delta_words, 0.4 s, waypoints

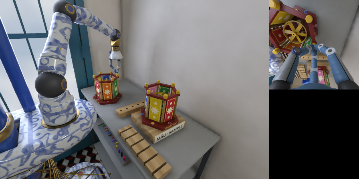R -130 321 933, 0 100 1, 100 0 6, 0, tips 0 -7 147, 6 3 147, -6 3 147. Base. Camera 542, 1 46 89, 100 -2 0

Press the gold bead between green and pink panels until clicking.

R right 6 down 19 near 7 tipaway 0t500504498i495497497m505497497 B500500500
